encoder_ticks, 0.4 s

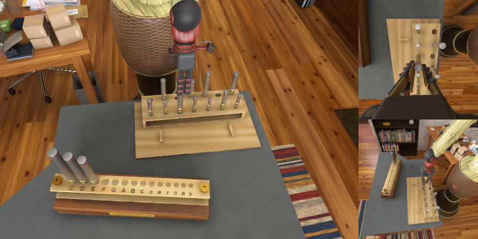R joints 16 8 38 100 0 33 95, 498 -137 200, 0 0 -100, -93 37 0, 20. Torso joints 306. Camera 1012 -478 860, -49 32 -81, 52 85 2
2235,2141,2483,3189,2050,2427,3132,20,306

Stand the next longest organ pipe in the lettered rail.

2243,2087,2436,3197,2050,2519,3125,0,306
